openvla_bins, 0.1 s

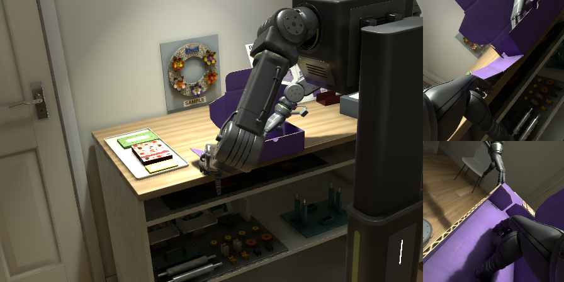R 216 17 1796, 5 92 40, -91 20 -35, 75, tips 13 -4 105, 18 83 105, 2 84 105, -10 83 102, -23 83 89. L 12 126 1593, 1 81 59, 20 57 -79, 81, tips 12 16 101, 18 -84 105, 3 -84 106, -10 -85 102, -23 -84 88. Base. Camera 1597, -7 -92 -40

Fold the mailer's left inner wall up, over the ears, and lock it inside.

128 128 128 128 128 128 241 128 128 128 128 128 128 128 128 128 128 128 128 128 128 128 127 118 127 125 140 134 239 128 126 129 128 130 128 128 129 128 128 128 128 128 128 128 128 128 128
